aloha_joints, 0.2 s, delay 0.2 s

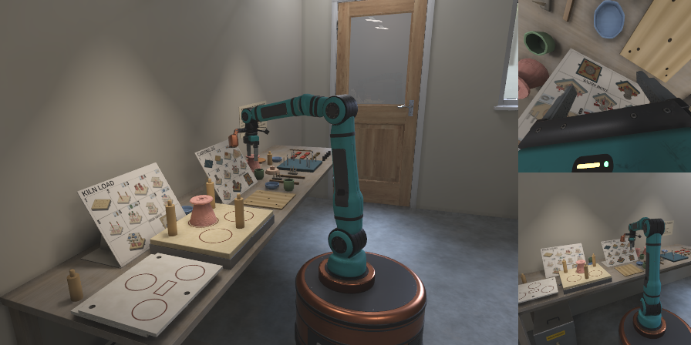R joints 44 1 100 0 79 -64, 495 -422 186, 0 0 -100, -34 94 0, 109. Base. Camera 444 1537 648, 1 -96 -27, -100 0 -3
[0.773, 0.019, 1.746, 0.004, 1.376, -1.115, 0.99, 0.000, 0.000, 0.000]

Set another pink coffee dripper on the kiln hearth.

[0.851, 0.134, 1.523, 0.003, 1.485, -1.192, 0.99, 0.000, 0.000, 0.000]
